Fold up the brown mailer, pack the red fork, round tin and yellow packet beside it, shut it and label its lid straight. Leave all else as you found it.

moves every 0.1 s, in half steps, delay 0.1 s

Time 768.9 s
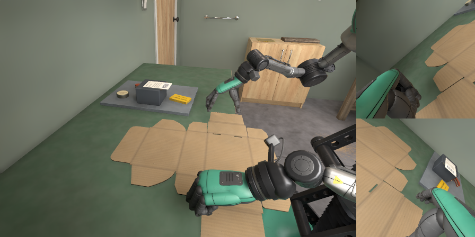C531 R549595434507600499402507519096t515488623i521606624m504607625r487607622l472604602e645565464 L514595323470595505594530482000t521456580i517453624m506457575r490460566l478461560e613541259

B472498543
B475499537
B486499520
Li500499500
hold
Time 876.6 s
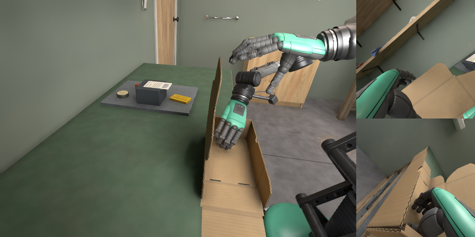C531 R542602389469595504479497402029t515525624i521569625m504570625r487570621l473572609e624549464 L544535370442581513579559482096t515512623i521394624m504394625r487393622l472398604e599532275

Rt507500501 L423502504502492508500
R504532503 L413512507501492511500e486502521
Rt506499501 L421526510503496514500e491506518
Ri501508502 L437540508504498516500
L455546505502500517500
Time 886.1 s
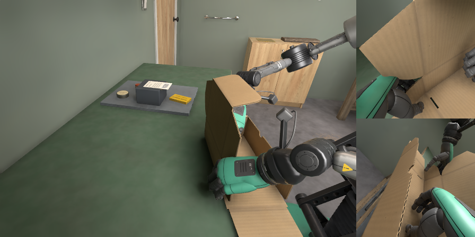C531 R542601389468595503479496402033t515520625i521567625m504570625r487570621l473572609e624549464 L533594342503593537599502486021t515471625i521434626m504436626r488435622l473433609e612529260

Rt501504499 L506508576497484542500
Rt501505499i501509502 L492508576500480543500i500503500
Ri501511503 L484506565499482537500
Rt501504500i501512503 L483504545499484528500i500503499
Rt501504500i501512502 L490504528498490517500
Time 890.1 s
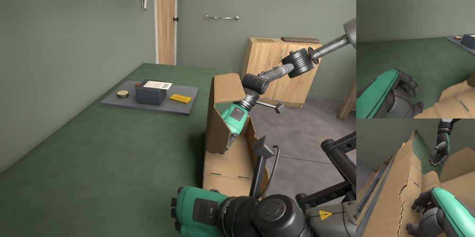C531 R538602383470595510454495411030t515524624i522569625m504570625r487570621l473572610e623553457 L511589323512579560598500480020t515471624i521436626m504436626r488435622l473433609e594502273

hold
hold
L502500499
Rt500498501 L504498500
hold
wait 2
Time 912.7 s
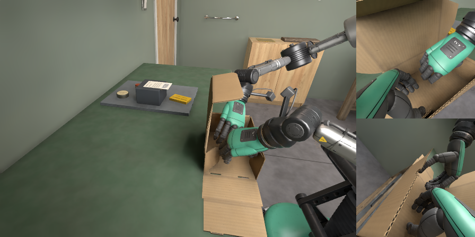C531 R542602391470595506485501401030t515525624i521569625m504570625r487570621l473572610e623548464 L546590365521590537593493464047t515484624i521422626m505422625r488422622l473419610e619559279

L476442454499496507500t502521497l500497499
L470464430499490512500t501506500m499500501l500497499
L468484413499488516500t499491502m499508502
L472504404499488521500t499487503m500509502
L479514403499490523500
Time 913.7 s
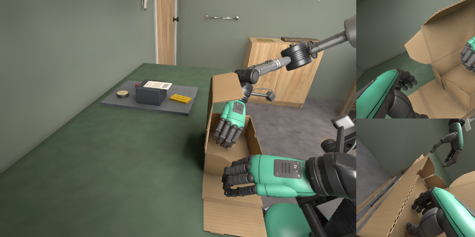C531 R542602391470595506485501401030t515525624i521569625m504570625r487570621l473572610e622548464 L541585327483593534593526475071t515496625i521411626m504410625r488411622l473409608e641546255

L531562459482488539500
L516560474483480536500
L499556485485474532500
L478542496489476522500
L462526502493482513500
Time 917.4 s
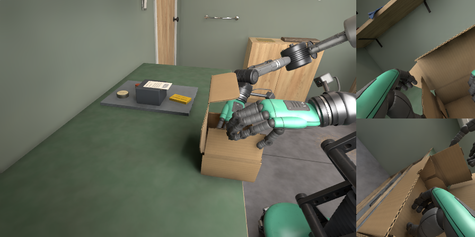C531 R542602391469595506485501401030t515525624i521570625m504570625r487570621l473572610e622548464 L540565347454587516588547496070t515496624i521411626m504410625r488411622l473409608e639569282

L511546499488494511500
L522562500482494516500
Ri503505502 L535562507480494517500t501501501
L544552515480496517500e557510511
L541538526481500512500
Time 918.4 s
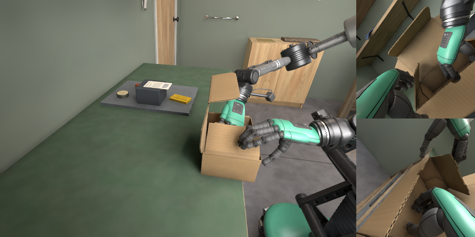C531 R542602391469595506485501401030t515525624i521569626m504570625r487570621l473572610e622548464 L551582355439580499578559477071t515496625i519410625m504410625r488411622l473409608e653572285

L496508513488534486500
L497510511486530482500i502502500
L494510510484528479500i502502500
L494512510481524476500
L494514510478518475500
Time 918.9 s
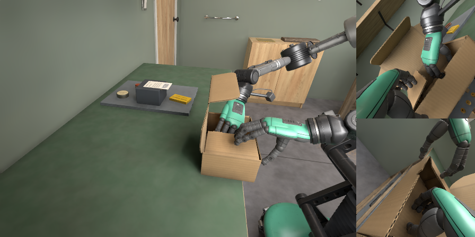C531 R542602391469595506485501401030t515525624i521569626m504570625r487570621l473572610e622548464 L551584359452588503575543449071t515496625i521411625m504410625r488411622l473409608e641565275

L496518509476514476500
L495520507475508477500
Ri502505500 L494522505472504476500
L496522505472502481500
L496522500476504485500i499499500
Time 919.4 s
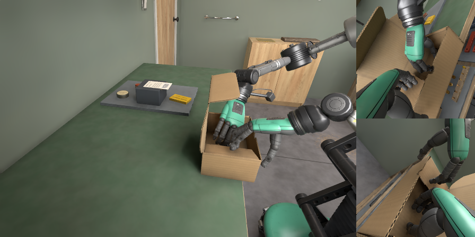C531 R542602391469595506485501401030t515525624i521570625m504570625r487570621l473572610e622548464 L551589360471594485576514436070t515496625i522412625m504410625r488411622l473409608e626562278

L499522489486514494500
Ri503504502 L501516481495528503500m501501500
R506528503 L502512474502542508500
Ri503503502 L496508471507550510500m500502500
L487508475511552508500m500503500
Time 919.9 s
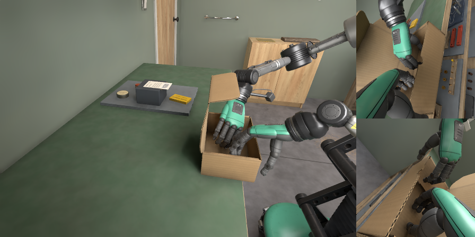C531 R542602391469595506485501401030t515525624i521570625m504570625r487570621l473572610e622548464 L551592357466593485558508419072t515496625i521411625m504408625r488409622l473409608e624558274

L478506480510552506500m500504500
L472504485507546505500m500504500
L472504490507534505500m500504501
L478502493505522502500
L487502496503510501500
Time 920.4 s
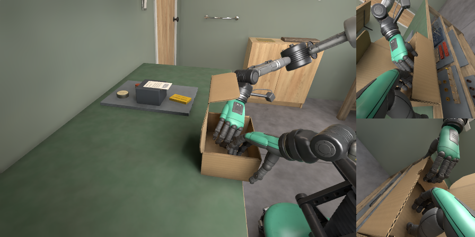C531 R542602391469595505485501401030t515525624i521570625m504570625r487570621l473572610e622548464 L546593354459591507522517404070t515496625i521410625m505411625r488410622l473409608e622546262

Ri503503502 Lm499502500
hold
hold
L486502503498510501500t500497500i500506500m500501500r500504500l500505501
L475504509499520503500m499500500
L470504511500524504500t500497500i499500500m500499500r500504500l500505500
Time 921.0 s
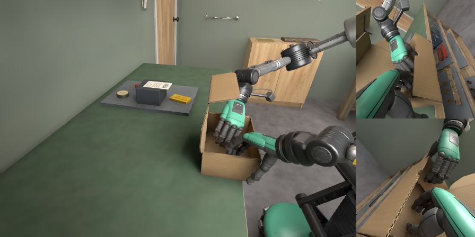C531 R542602391469595505485501401030t515525624i521569626m504570625r487570621l473572610e622548464 L545593354459591509516517403069t515496625i521411625m504412625r488411622l473410609e621544262

Ri503504501 L470504511499524503500t500497500i500498500r500505500l500504500
L472502510499524503500t500497500i500498500r500505500l500504500
L473502509502522504500t500497500r500505500l500505500
L474502507500518504500t500497500r500505500
L473502505500514504500t500496500r500505500l500504500
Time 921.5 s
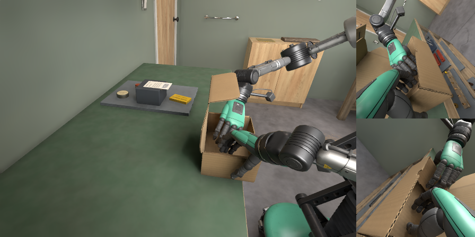C531 R542602391469595505485501401030t515525624i521569626m504570625r487570621l473572610e622548464 L538593357459589519494518402065t515491625i521411625m504411625r488419622l473419609e614545268

Ri503504500 L475500504499514503500r500505500l499504500
L478502505499512503500t500496500r500505500l499504500
L481502503499508503500t500496500r500506500l500504500
R506528503 L486504503t500496500r500506500l500505500
L489506501499500503500t500496500r500501500l500505500e495494503
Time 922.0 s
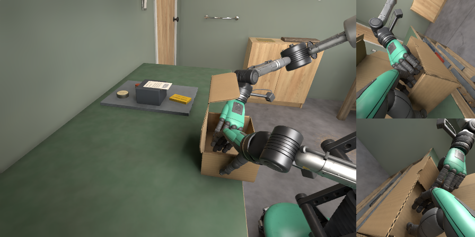C531 R542602391469595506485501401030t515525624i521570625m504570625r487570621l473572610e622548464 L533593358458588523482517403060t515486625i521410625m504411625r488427622l472425609e610546272

L491506500497498504500t500496500l500505500e496494500
Ri502503502 L492506497t500496500l500505500
L494508497t500496500l500505500
L495508494500500500500t500494499i500506501m500502500r500490500l500484500
L495508494501500502500
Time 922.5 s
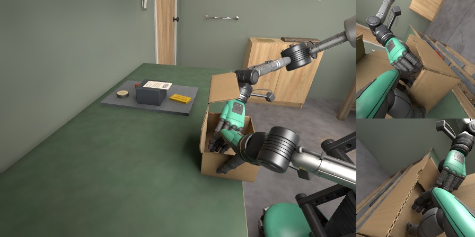C531 R542602391469595506485501401030t515525624i521569625m504570625r487570621l473572610e622548464 L531594358456587522482516403055t515480625i521411625m504411625r488427622l472433609e610546273

L495506494t500496499i500507500m500503500r500494499l500487499
L496506493i499507500
L496506493t500498500m500502500r500501500
L495504491t500497500m500502500l500501500
L495502491498500501500
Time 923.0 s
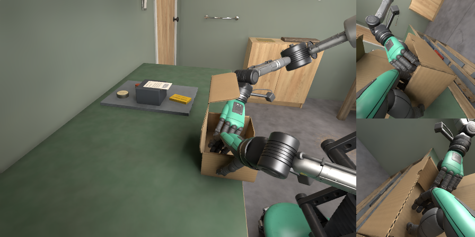C531 R542602391469595506485501401030t515525624i521569625m504570625r487570621l473572610e622548464 L531595357456587523481516403046t515475624i521414626m504414625r488419621l472416609e610546273

Ri503503502 L495504491t500497500m500502500r500501500l500502500
Li500505500
Li500506500m500502500l500502500
Lt500497499i500507499r500501500
Ri503504501 Lt500496499i500508500m500502500l500502500
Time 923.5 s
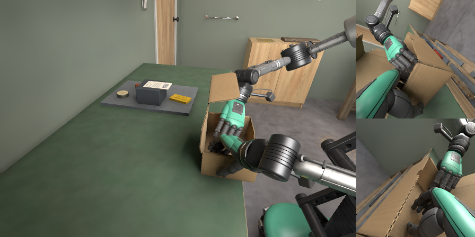C531 R542602391469595505485501401029t515525624i521569626m504570625r487570621l473572610e622548464 L530595355455587522481515403041t516472624i521415626m504417626r488420622l472419609e611546272

Lt500495498i500508499m500503499r500501500
Lt500495499i500508500r500502500l500502500
Lt500495499m500503500
Ri502505501 L498500496t500494499i500508500r500502500l500502500
L497500490t501492498i500508499m500503500r500502500l500502500
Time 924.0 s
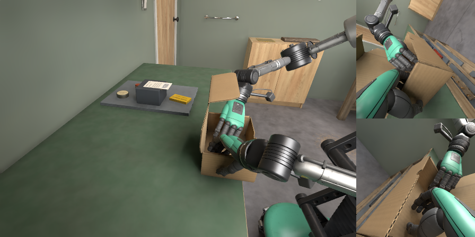C531 R542602391469595505485501401030t515525624i521569626m504570625r487570621l473572610e622548464 L530596355455587522481515403031t516467622i521420626m504420625r488422622l472421609e611546272

L497500490t501491497i500509498m500504499r500502500l500503500
L496500493500498500500t501492497i499510498m500504499r500502499l500503500
Lt500493498i499510498m500504499r500503499
L499500498500500500500t500493498
Lt501492498i500511499l500501500
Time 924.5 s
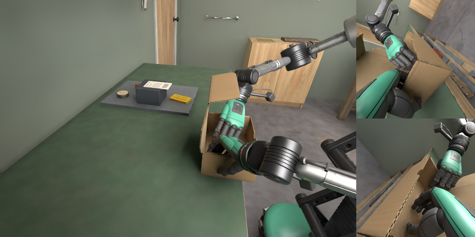C531 R542602391469595505485501401030t515525624i521569626m504570625r487570621l473572610e622548464 L530596354455587522482515403021t516460621i521424625m504424624r488425621l472425609e611546271

L497500499t501491497i500512498m500504500r500502500
Lt501489496i500512498l500502500
Lt501488495i499514497m500505499
Lt501487495m500505499r500502500
Lt501486494i499515497m500506499l500501500
Lt502485494r500502500
L498500501t502483493i500516496m500506498r500503500
Lt502482492i500517496l500501500
L496500502t502481491m500507498
Lt502483493i499515497m500506499
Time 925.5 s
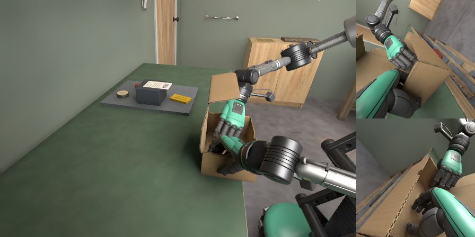C531 R542602391469595505485501401030t515525624i521569625m504570625r487570621l473572610e622548464 L530595354455587522482515403018t516460622i521426625m504427625r488428621l473428609e611546271

Ri503505500 Lt502482492i499516496r500503499
L498500501t502479490i499518496m500507498
Ri503504501 Lt503477488i500519495r500504499
Lt503475488i500520495m500508498l500501500
Lt503474487
Lt503473486i499521494m501509497
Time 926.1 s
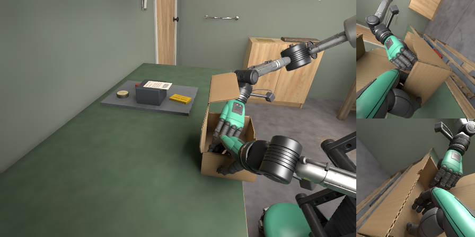C531 R542602391469595506485501401030t515525624i521570624m504570625r487570621l473572610e622548464 L530595354455586522482515403017t516459622i521427625m504428625r488429621l473429609e611546271

Ri503504502 Lt503472485i499521494l500501500
hold
Lt503474487i499519495
Lm500507498
Lt503473486i499518495r500504500
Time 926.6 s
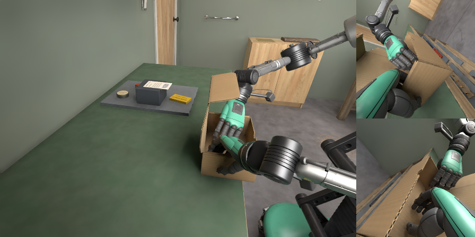C531 R542602391469595506485501401030t515525624i521569625m504570625r487570621l473572610e622548464 L530595354455586522482515403014t516458622i521430625m505430624r488430621l473430609e611546271

Ri502505502 Lt503473486i499518495m500508498
Ll500502500
Lt503473485r500504499
hold
Lt503472485i500515495r500504499
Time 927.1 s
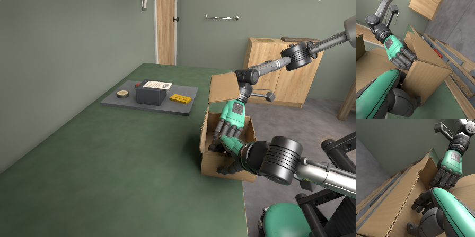C531 R542602391469595506485501401029t515525624i521568625m504570625r487570621l473572610e622548464 L530595353455586522482515403009t516457621i520434625m504433624r488432621l473431609e611546271

Ll500501500
Ri503506502 Lm500505499l500502500
Lt502474486m500505499r501504499l500503500
Ri503507502
L499498507502500499500
L499498507508500498500i499512496l500503500
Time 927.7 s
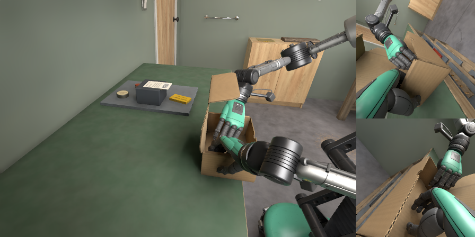C531 R542602391469595506485501401029t515525624i521568626m504570625r487570621l473572610e622548464 L530595353455586522482515403004t516455622i521437624m504435624r488434621l472431609e611546271

L498498505514500497500t502473485
Ri502508501 L500498504518500495500
L498498505519500497500l501504499
L497496504519498497500t503473485i500511497
L497496504517498498500l500505499
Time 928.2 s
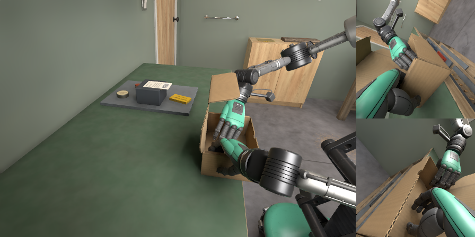C531 R542602391469595506485501401030t515525624i521569625m504570625r487570621l473572610e622548464 L530596353457585531481525405004t515456622i520438624m504435624r488433621l473430610e613548272

Lm500504498l500505499
L498494505506498499500i500510496l500505499
Ri503507502
hold
Ll499505500
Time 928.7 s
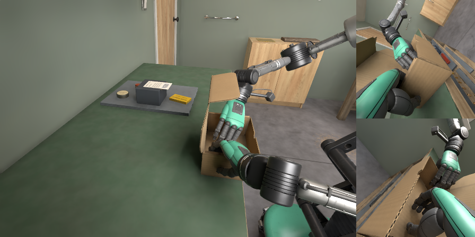C531 R542602391469595506485501401030t515525624i521569625m504570625r487570621l473572610e622548464 L530596353458584535482530406005t515456622i521438624m504435624r488432621l473427609e614549272

Lt504473485
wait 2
L498494505495500503500
L499494507484500504500i499509497
L498494510478500505500
L499496512476500506500i499511496l500505499
Ri503508501 L499496512473500505500
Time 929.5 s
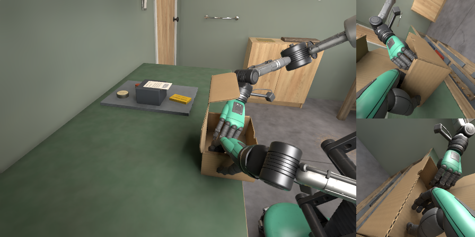C531 R542602391469595506485501401030t515525624i521569625m504570625r487570621l473572610e622548464 L530595353455586523481516403004t516455622i521437624m504435624r488433621l473431609e612547272

L499498512475500504500l500503500
L500498509486500503500t503473485i500513496m500505499
Ri503508502 Lr500503499
Ll500502500
L499500507500500500500t502472484i500514495
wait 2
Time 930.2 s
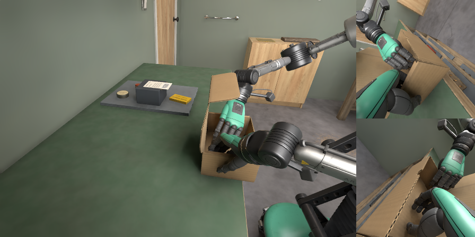C531 R542602391469595506485501401030t515525624i521569625m504570625r487570621l473572610e622548464 L530595353453587511481502402004t516455622i521437624m504436624r488435620l473435609e609543272

Lt501475487i499512496m500504499r500502500l500501500
L498506505500500504500t500481492i499508498m500502500r500501500
Ri503508502 L497512506502500508500t500485494i499505499m500501500
Ri503508502 L494518505503500510500t499488495i500504499m500499500
Ri503507502 L491524505501500511500t499490496i500503499
L491528505t499492496i500502499
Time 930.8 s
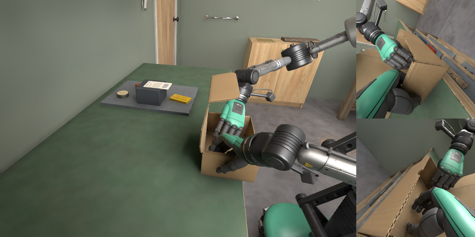C531 R542602391469595506485501401030t515525624i521570625m504570625r487570621l473572610e622548464 L530596353448585512481502402005t516456622i521437625m504435624r488435620l472435609e610544271

Ri503507502 L493526504501498502500t499493497
L495522503t501493498i500502500m500501500r499500500
L495522503i500501500
L495526503
L496528502t502491497i500502500r500499501
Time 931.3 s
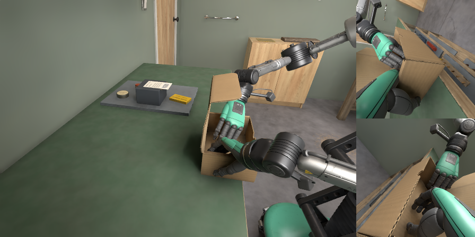C531 R542602391469595506485501401030t515525624i521570626m504570625r487570621l473572610e622548464 L528599354445583512482502402006t514457623i521436625m504435624r487435620l473436609e611546272

L496532502i500503499
L496532502t503491497
Ri503506501 Lr501501500
L496530502498502501500
Lt503491497r500501500
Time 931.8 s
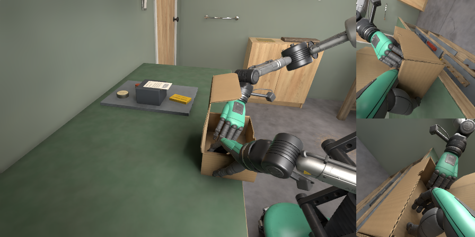C531 R542602391469595506484501401030t515525624i521570626m504570625r487570621l473572610e622548464 L528599354446583512482502402006t513457623i521437624m504435624r487434621l473436609e611546272

hold
Ri504505501
Lr500501500
R505526502t500496500i504509501m500503500r500503500l500503500 Lt503489496i500503499
R511508503t500495500i504511501m500505500r500505500l500505500 L497526499t504485494i499505499m500501500r500502500
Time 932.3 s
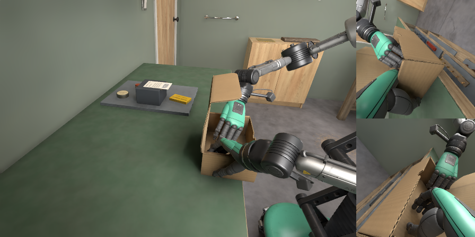C531 R542602391469595506484501401030t515525624i521570625m504570625r487570621l473572610e622548464 L528599354446583512482502402006t513458623i521437624m504436624r487436621l473436609e610546272

R517482502504500495500i504512501 L497522499497502499500
R520444503501502502500i503509501 L498520501t504484494i500506499m500502500
R519412506497504508500i499499500 L500516500500500500500r500502499
R526410520495504512500i497494499 L502514499500500500500
R527422534494504514500i497493499 L502512499499500498500
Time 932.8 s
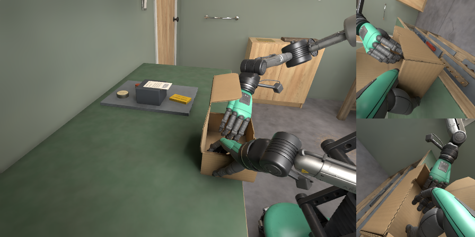C531 R546594392468595507484502401043t515520624i525582627m504574625r487575622l473576610e625545469 L528599354446584511482501402005t513457623i521437625m504436624r487436621l473436609e610546272

R518450556495504512500i498496499 Li499507498m500502499l500501500
R507482569497502506500
R494518562
R483546545
R475560525
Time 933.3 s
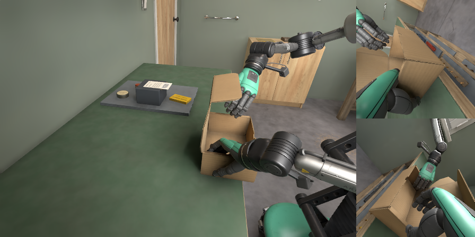C531 R550581406459591504481496402040t515520624i521574625m504575625r487575622l473577610e635540481 L528599354447584511482501402005t513456623i520437625m504436624r487436621l472436609e610546272

R476562510
R481552503 L502510499
R488538502
R494522501
R497508499
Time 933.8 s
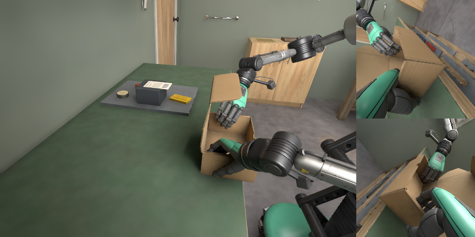C531 R545594409460591504481496402040t515520624i521574625m504575625r487575622l473577610e635544478 L528599354447584511482501402005t513456623i520437625m504436624r487436621l472436609e610546272

hold
hold
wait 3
R499498498
hold
hold
